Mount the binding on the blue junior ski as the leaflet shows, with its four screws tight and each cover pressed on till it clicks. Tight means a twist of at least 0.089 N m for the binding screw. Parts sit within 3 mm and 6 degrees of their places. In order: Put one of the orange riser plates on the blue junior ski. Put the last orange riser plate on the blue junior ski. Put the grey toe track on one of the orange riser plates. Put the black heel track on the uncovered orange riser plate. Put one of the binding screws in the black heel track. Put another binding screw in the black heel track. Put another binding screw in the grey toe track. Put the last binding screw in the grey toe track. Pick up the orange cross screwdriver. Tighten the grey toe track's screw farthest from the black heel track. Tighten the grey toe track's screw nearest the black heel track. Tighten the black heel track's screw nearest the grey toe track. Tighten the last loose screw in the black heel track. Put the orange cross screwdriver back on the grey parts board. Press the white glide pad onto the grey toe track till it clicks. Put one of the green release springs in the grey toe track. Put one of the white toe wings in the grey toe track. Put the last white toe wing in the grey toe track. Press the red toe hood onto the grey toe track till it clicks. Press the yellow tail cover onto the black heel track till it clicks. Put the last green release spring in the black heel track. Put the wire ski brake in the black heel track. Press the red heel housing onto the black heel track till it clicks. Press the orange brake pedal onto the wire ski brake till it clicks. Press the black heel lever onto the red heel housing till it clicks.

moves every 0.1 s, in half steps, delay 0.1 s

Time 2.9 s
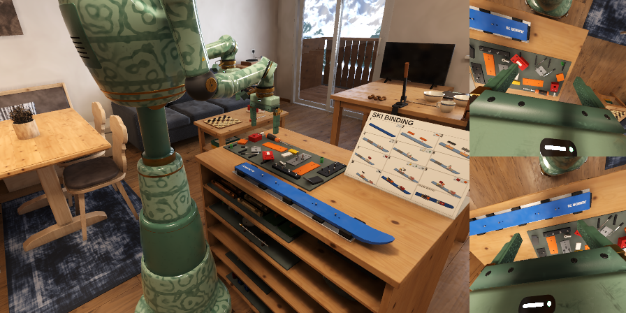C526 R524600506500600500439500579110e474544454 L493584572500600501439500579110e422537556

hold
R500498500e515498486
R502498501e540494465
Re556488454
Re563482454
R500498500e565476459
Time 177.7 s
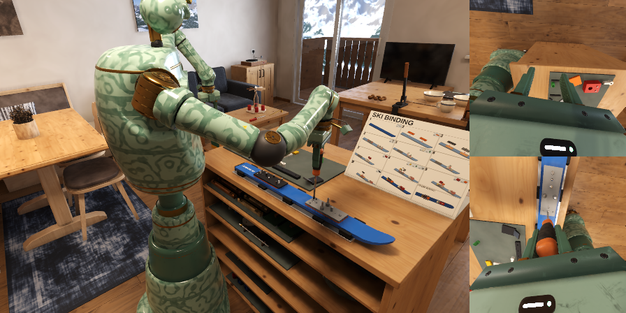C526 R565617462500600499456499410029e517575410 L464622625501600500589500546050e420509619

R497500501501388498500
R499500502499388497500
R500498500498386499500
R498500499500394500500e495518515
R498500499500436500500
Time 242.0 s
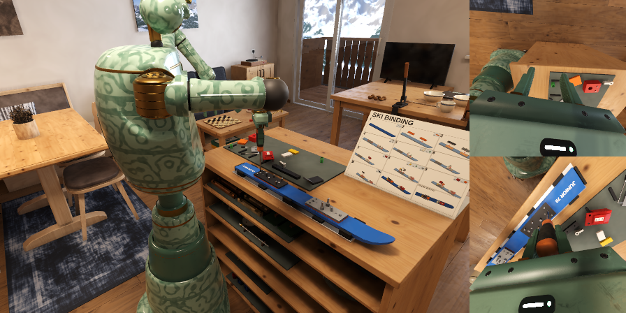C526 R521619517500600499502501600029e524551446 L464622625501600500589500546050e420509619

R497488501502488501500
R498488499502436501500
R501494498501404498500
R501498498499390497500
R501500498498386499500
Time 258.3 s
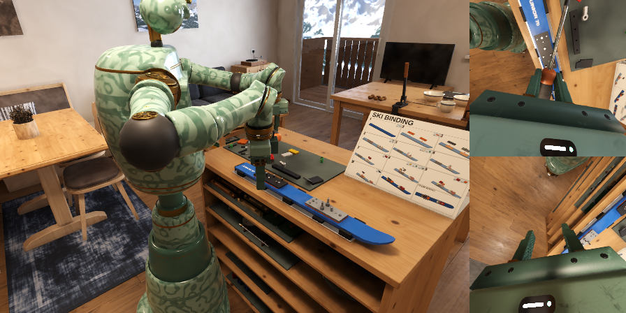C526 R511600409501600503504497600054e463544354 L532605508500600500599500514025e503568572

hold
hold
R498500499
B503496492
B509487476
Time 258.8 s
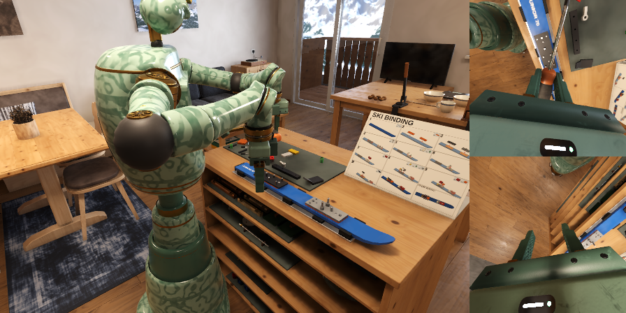C526 R510601407500600500504500600054e462544353 L532605508500600500599500514025e503568572

B515479460
B520473449
B522469444
B521470445
B518474452
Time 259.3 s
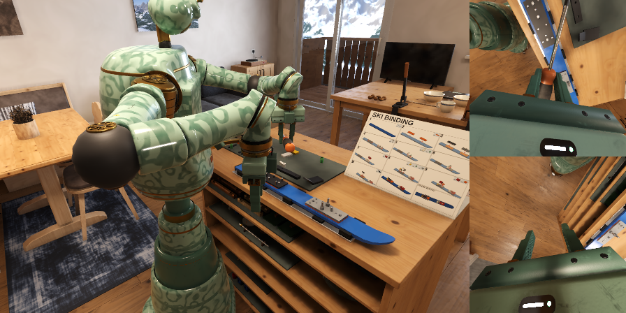C526 R507601384500600500520500598054e450544339 L544605481500600500600500499025e524568549

B513481464
B507490481
hold
R498496508
hold
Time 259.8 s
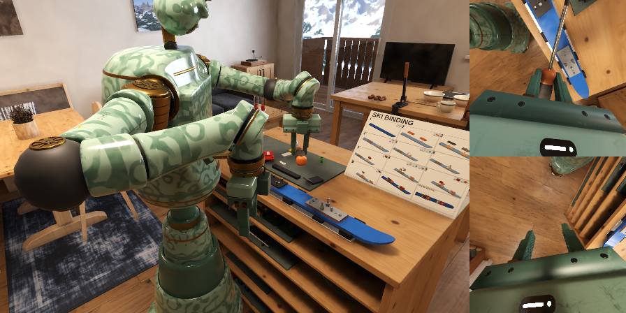C526 R502601369500600501530499595054e440544330 L549605461500600500599500488025e537568531

hold
hold
hold
hold
R500500502 L500500502
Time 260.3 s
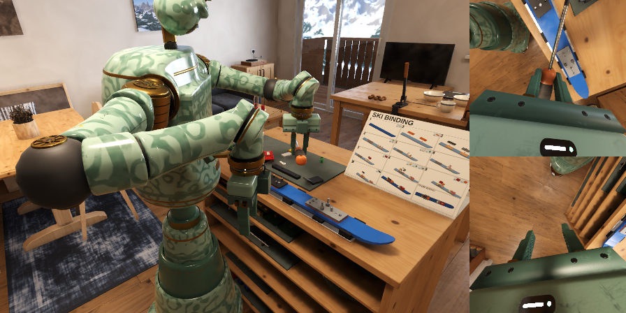C526 R502601369500600500530500595054e441544330 L549605461500600500599500488025e537568531

R500510500e500506500 L500508500e509484508
R500522500e500518500 L500522500e516478511
R500534500e500528500 L500534500e518488510
R500546500e502534500 L500544500e517502508
R500556500e502536500 L500554500e515514507
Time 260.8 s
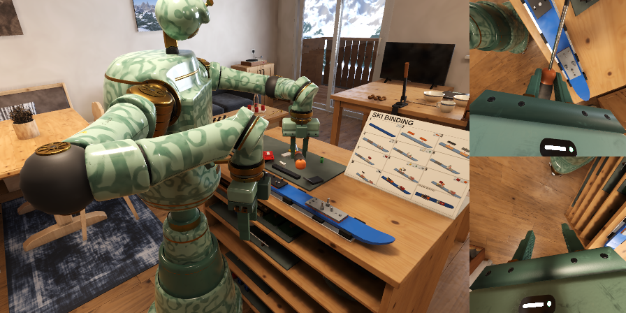C526 R502605369500600500530500595054e441547330 L549610462500600500599500488025e539566533

R500552500500500500500e502534500 L500552500500500502500e513520505
R498546500e502532500 L500546500e512522502
R500538500e502528500 L500538502e512520502
R500536502e502526500 L498534502e512520502
R498538502e502524500 L498536500e512522500
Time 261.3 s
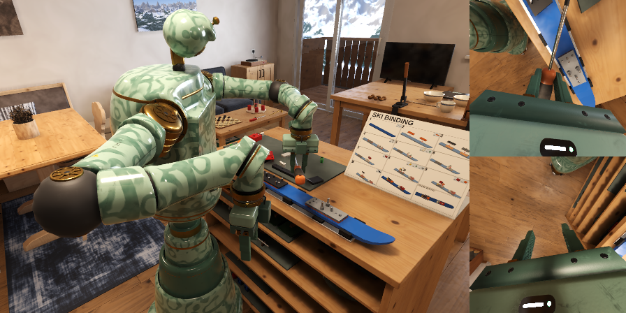C526 R502619369500600500530500595054e442556330 L549624462499600500599501488025e543571534

R500538500e502522502 L500536500e512522500
R498538500e502522502 L500538500e512524500
R498536500e502516502 L500538500e512522500
R498536500e503496507 L498536502e512518500
R500536500e512468513 L498532502e514516501
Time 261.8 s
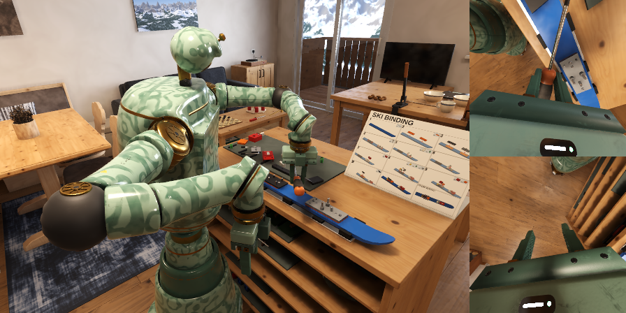C526 R502630369499600500530500595054e442562331 L549635462499600500599501488025e546577534

R502532500500500502500e514478513 L500526502e515512499
R504518501e509498506 L500514500e509498498
R502506500502500500500 L498502500500500498500e503490496
Le500492500
hold
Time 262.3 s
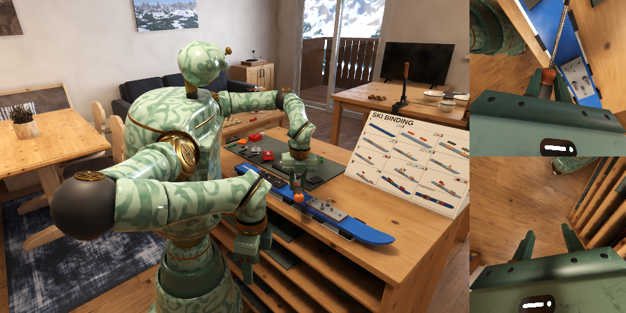C526 R503636369499600500530500595054e444559333 L549640462500600500599500488025e549578534

hold
R500500500
L500500508500494500500
L499498524500482500500
L500498549500466500500
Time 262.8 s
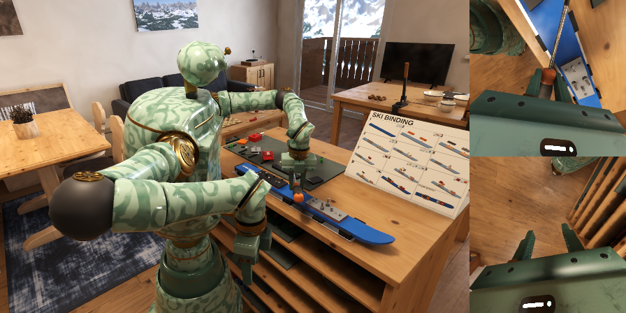C526 R502636369499600501530500595054e444559333 L549640462500600500599500489025e549578534

L503500576500448500500
L503500595500434502500
L503498605502426502500
L502498609502424500500
L502498609502424500500
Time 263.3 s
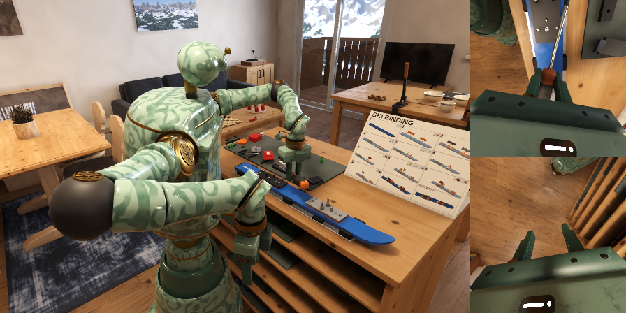C526 R502636369499600501530500595054e444559333 L550640483500600499592500539025e544574555

L502498609502424502500
L504498609502422502500
L504500609502422500500
L504500609502424500500
L504498609502424500500
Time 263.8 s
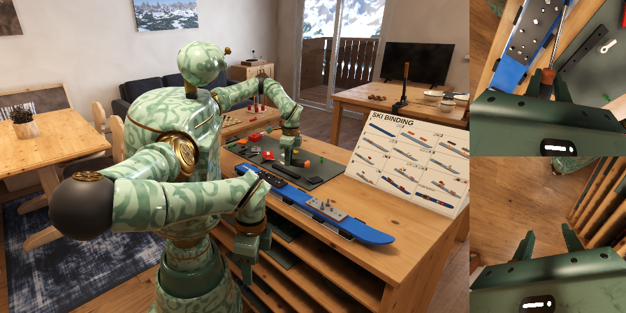C526 R502636369499600501530500595054e444559333 L551640512500600499542501591025e528571580

L504498609502422500500
L504500609502422502500
L504500609502424502500
L504500609504424501500
L504500609504422501500
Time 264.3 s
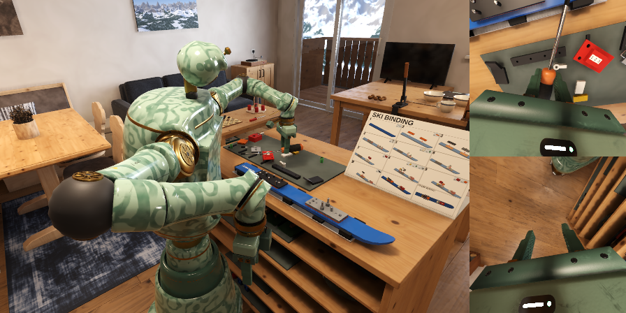C526 R502636369499600501530500595054e444559333 L552640542499600499472501596025e506575597

L504502609502422500500
L504502611502424500500
L504500611502424500500
L504500609502424500500
L504502609502422500500
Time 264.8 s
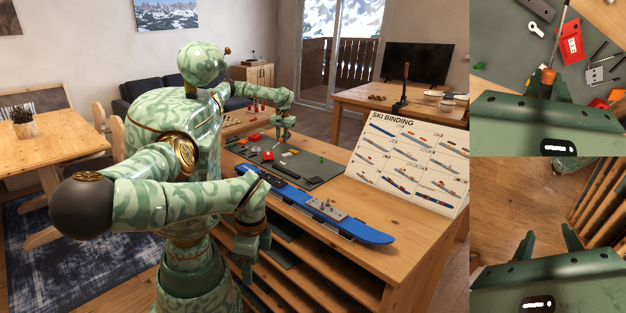C526 R502636369499600501530500595054e444559333 L553640571499600499415500553025e488581604

L504500611502422500500
L504500611504424501500
L506500609504424501500
L504502609502424500500
L504504609502424498500
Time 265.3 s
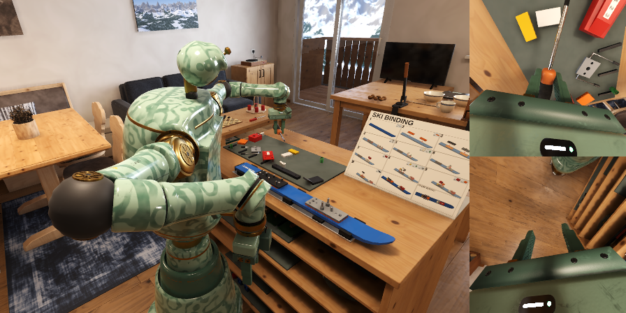C526 R502636369499600501530500595054e444559333 L554641601499600499401499483025e482582605

L504516591504436499500
L503538556504462501500
L501554525502482500500
L500560508
L500558502
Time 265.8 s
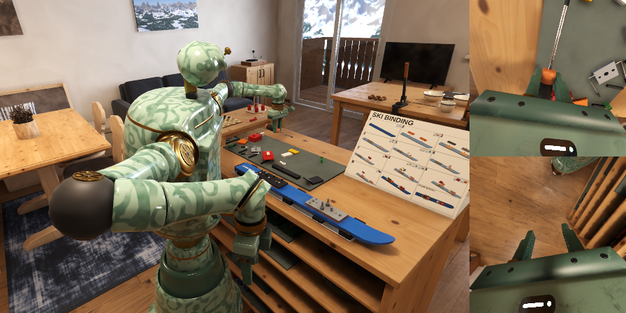C526 R502636369499600501530500595054e444559333 L555649620499600499420499440025e486582604

L500548502
L500534500
hold
hold
hold
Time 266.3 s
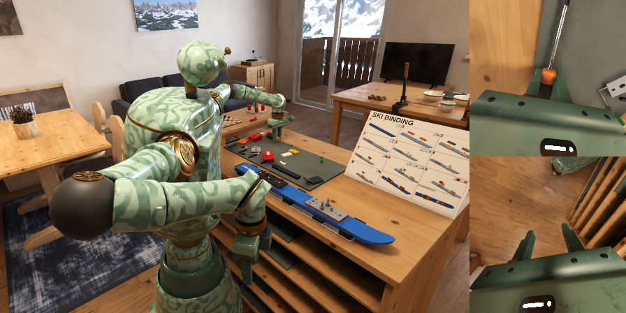C526 R502636369499600501530500595054e444559333 L555660620499600500420499440025e488583604

hold
L500500500
L500504500
L498508500
L498508500
L500508500
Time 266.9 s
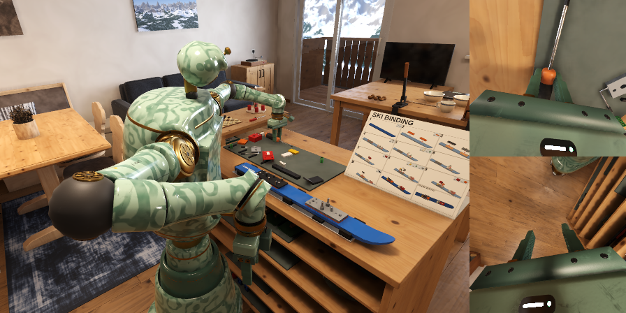C526 R502636369499600501530500595054e444559333 L555661620499600500420499440025e489583603

L500508500
L500498500
hold
hold
hold
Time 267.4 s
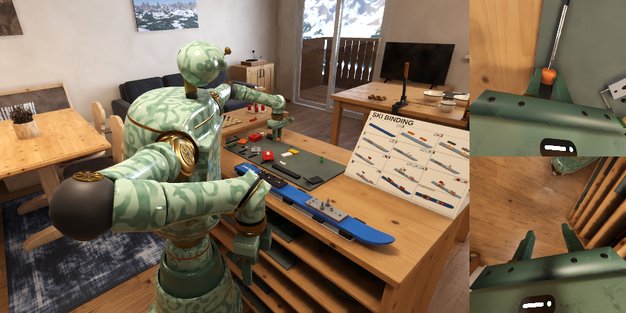C526 R502636369498600501530500595054e444559333 L555662620499600500420499440025e489583603

hold
hold
L500500500500500500513
hold
hold
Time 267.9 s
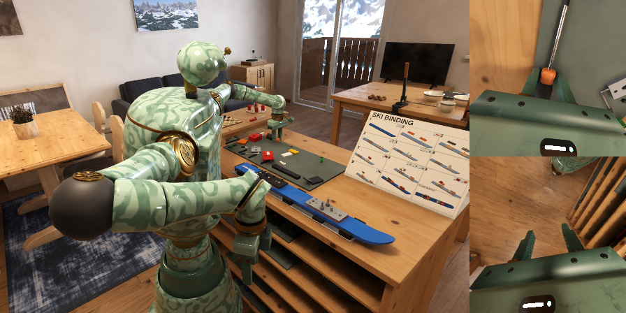C526 R502636369499600501530500595054e444559333 L555662620499600500420499440038e489583603

hold
L500496498
L500488498
L500478500
L500468502
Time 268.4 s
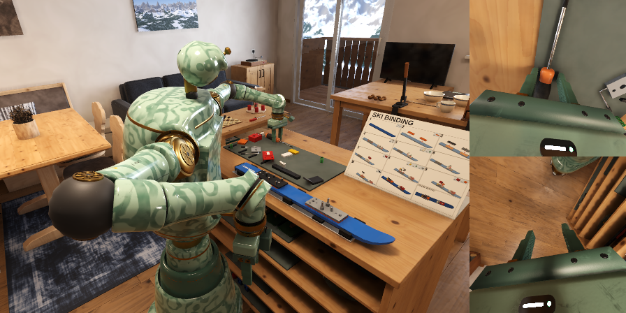C526 R502636369499600501530500595054e444559333 L555660620499600500420499440038e489583603

L498464500500502500500
L499464496500504500500
L503470484500516498500
L505480464500538498500
L507486444500560500500
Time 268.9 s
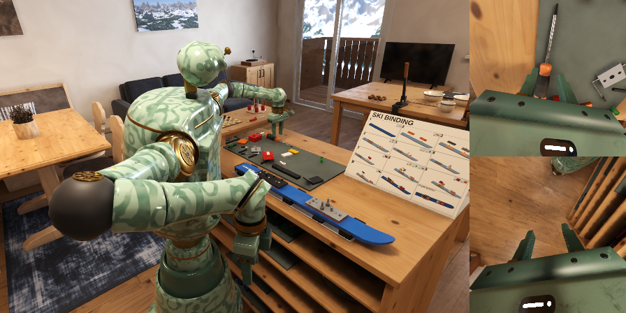C526 R502636369499600501530500595054e444559333 L555652617501600500415501448038e486582604

L509494435500572500500
L510500431500576500500
L509500428500578502500
L509500428500578502500
L510500431498578500500
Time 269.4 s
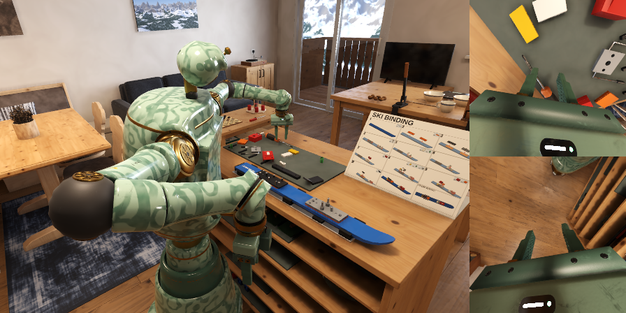C526 R502636369498600501530500595054e444559333 L558650599500600501401500515038e486582604

L511500429498578500500
L509500428500578500500
L508502430500576500500
L509506437498570502500
L507514448498556502500
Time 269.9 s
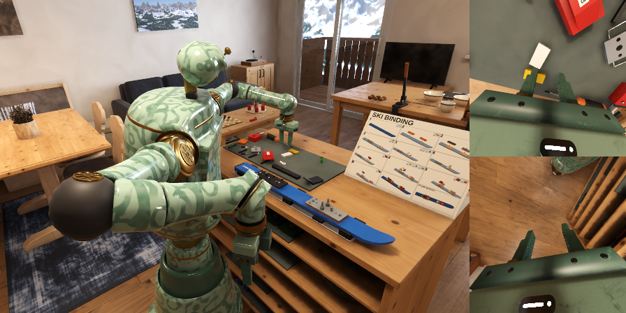C526 R502636369499600501530500595054e444559333 L561651580500600501436500577038e492582603

L504524470500532500500e522498494
L500524488500512500500e511496496
L500512498
hold
hold
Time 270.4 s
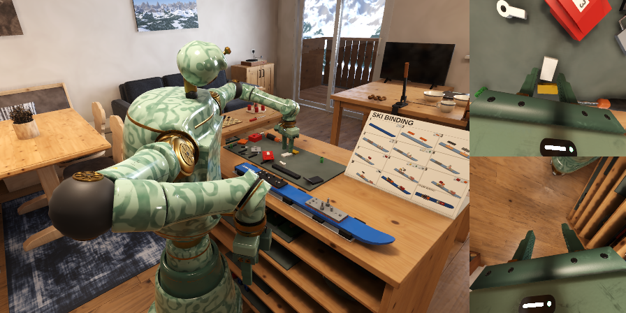C526 R502636369499600501530500595054e444559333 L562656574500600500454500589038e497582601

L498510500
L498522502498500498500
L498526502
L498524502
L500514500
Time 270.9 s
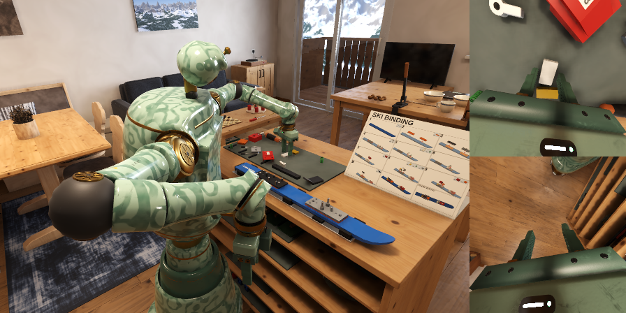C526 R502636369499600501530500595054e444559333 L561660574501600499454501589038e497582601

L500504500500500500462
L498500500
hold
hold
L500496500
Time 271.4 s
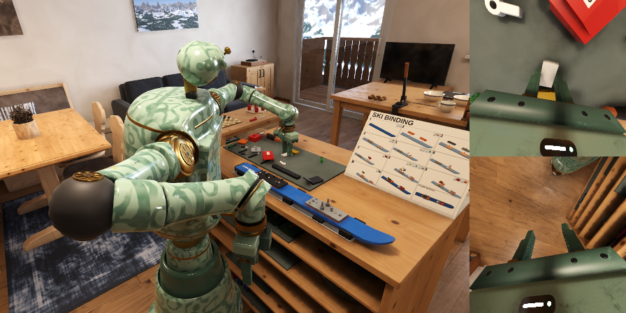C526 R502636369499600501530500595054e444559333 L561662574501600500454501589027e498583601

L500480500
L500462500
L498444500
L499436494500506500500
L499446463500528500500
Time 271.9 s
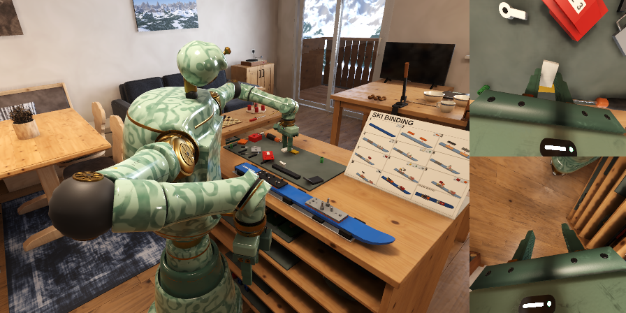C526 R502636369499600501530500595054e444559333 L561652574501600500455501589027e496582601

L498464428502550502500
L497482405502566500500
L497494395500576500500e553486478
L497498393498578500500e561490470
L498498391498578500500e567494463
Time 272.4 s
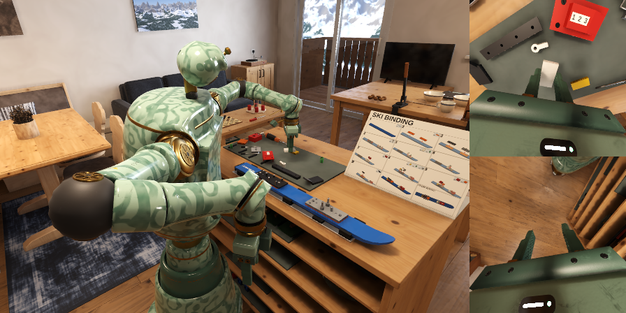C526 R502636369498600501530500595054e444559333 L561646552501600501509499600027e504579598

L496500391500578502500
L496500393500578500500
L496500391498578500500
L496500391498576500500
L497500393500576500500
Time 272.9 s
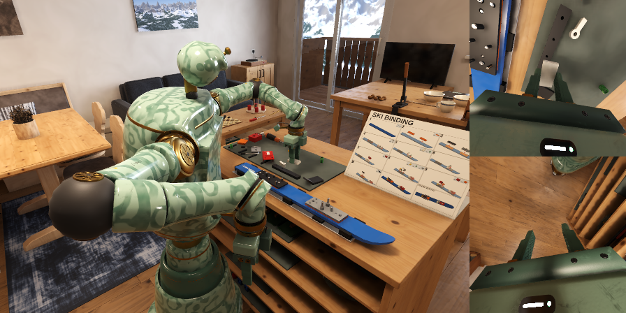C526 R502636369498600501530500595054e444559333 L560646522500600500574499567027e522578586

L497498393500578500500
L498498391498578500500
L498498391498576500500
L496500393498576500500
L497500393498578500500
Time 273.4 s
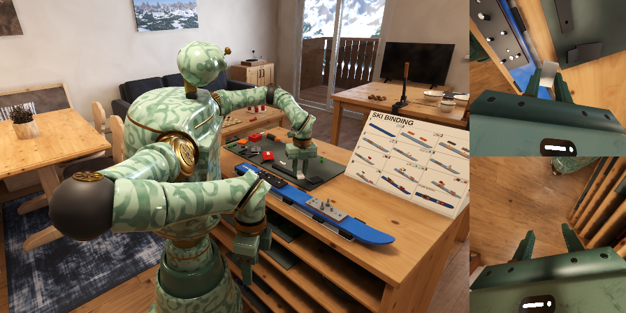C526 R502636369498600501530500595054e444559333 L559646493500600501600500500027e540580564

L497500393498578500500
L497500393498576498500
L497500397498574498500
L499500406498568500500
L500508433498548500500
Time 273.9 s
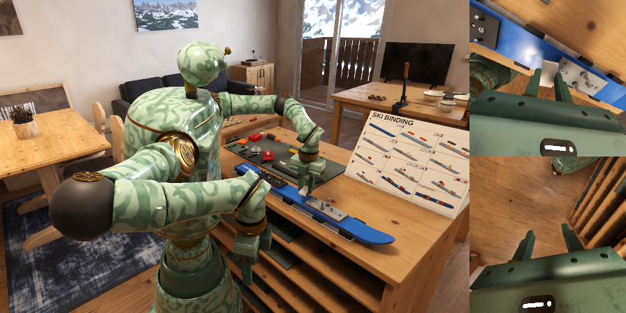C526 R502636369498600501530500595054e444559333 L558646464500600500575500433027e548585538

L501514464498526498500
L501512486498510498500
hold
L500500502500500500500
L500498502
hold
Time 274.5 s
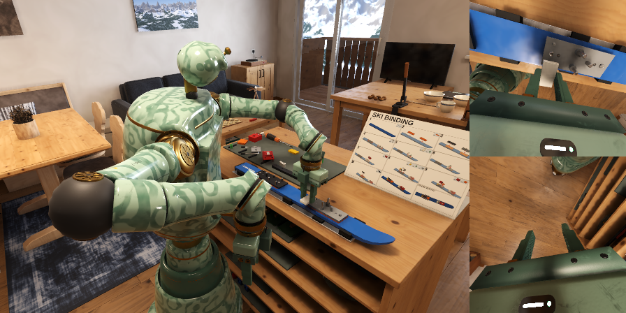C526 R502636369499600501530500595054e444559333 L558648456501600500561499421027e549589528

hold
hold
L507500507
L516502513
L523504519
L526506522500502500500
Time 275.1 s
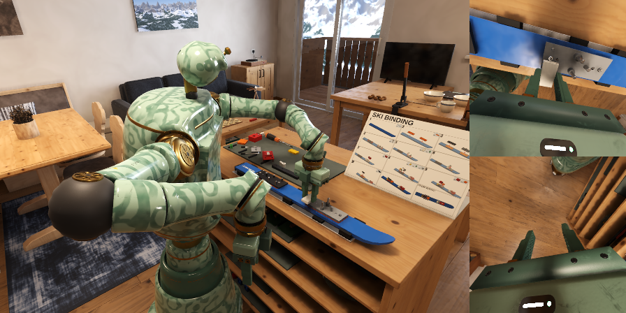C526 R502636369499600501530500595054e444559333 L561649458501600500561500421027e549589529

L521508519
L514508513
L509504508
hold
hold
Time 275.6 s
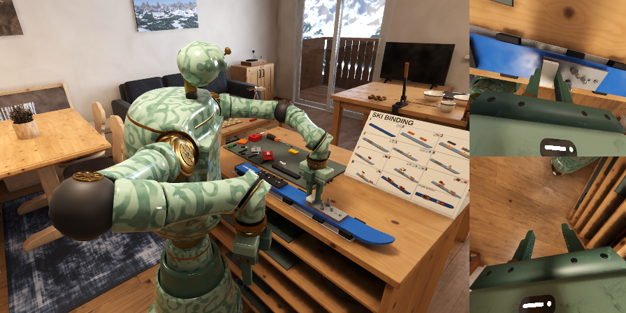C526 R502636369499600501530500595054e444559333 L565650462500600500561500420027e548591532

hold
L498500500
L498504500
L498508500
L500510500
L500510500
L498508500
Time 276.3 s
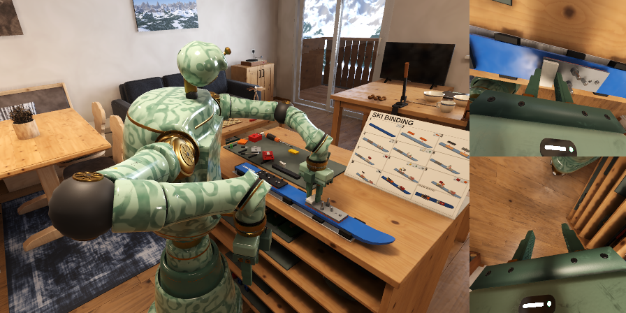C526 R502636369499600501530500595054e444559333 L565652462501600500560500420027e548592532

L498508500
L498512500
L498516500
L498520500
L498524500
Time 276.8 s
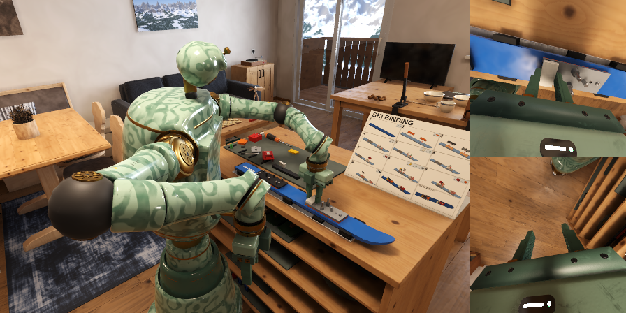C526 R502636369499600501530500595054e444559333 L565653462501600500560499420027e548593532

L500528500
L500500500
hold
hold
L498500500
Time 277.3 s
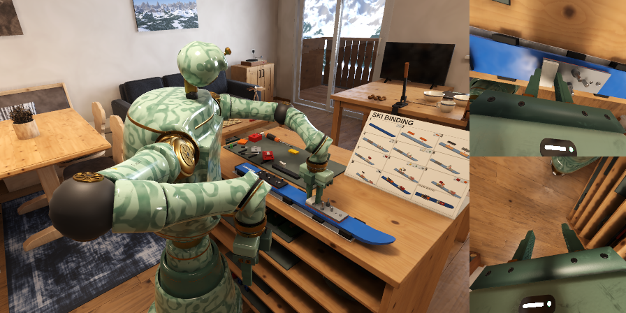C526 R502636369498600501530500595054e444559333 L565653462501600500561499420027e548593532

hold
hold
L498500500500500500510
L498500500500500500509
hold
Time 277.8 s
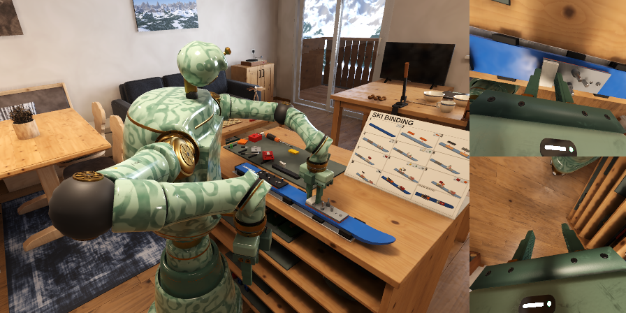C526 R502636369499600501530500595054e444559333 L565653462501600500561499420037e548593532

hold
L498496502
L498490502
L501482504
L504472509500498502500
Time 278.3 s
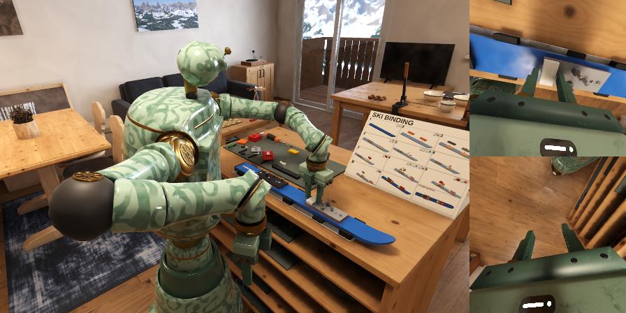C526 R502636369499600501530500595054e444559333 L565652462501600500561499420036e548592532

L511472527502490502500
L523480558502478502500
L532492584500470502500
L537498597500468500500
L539500600500466500500
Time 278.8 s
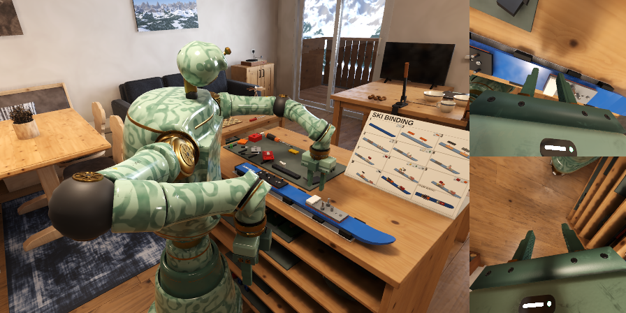C526 R502636369499600501530500595054e444559333 L571647476499600500574500432036e547588542

L539500600500466500500
L539500600502466500500
L539500600502464500500
L539498600502464500491
L541498600500466500500
